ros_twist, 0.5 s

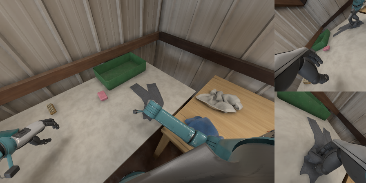R 434 -245 17, 0 0 -100, 81 -58 0, 28, tips 15 25 124, 21 69 125, 4 69 125. L 435 265 143, 21 -15 -97, -79 56 -26, 41, tips 15 -19 125, 21 -74 125, 4 -74 125. Base. Head -22 48. Camera 118 -29 633, 62 -25 -74, -38 -93 0

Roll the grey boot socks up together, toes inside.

right_twist: {linear: {x: 0.003, y: -0.001, z: -0.002}, angular: {x: 0.00, y: 0.00, z: 0.00}}
right_gripper: {position: 0.000}
right_thumb: {thumb_x: 0.001, thumb_y: 0.033, thumb_z: -0.009}
right_index: {index_x: -0.001, index_y: -0.023, index_z: -0.006}
right_middle: {middle_x: 0.000, middle_y: -0.016, middle_z: -0.005}
left_twist: {linear: {x: 0.000, y: 0.000, z: 0.000}, angular: {x: 0.00, y: 0.00, z: 0.00}}
left_gripper: {position: 0.040}
left_thumb: {thumb_x: 0.000, thumb_y: 0.000, thumb_z: 0.000}
left_index: {index_x: 0.000, index_y: 0.000, index_z: 0.000}
left_middle: {middle_x: 0.000, middle_y: 0.000, middle_z: 0.000}
cmd_vel: {linear: {x: 0.000, y: 0.000}, angular: {z: 0.000}}
head: {pan: 0.00, tilt: 0.00}
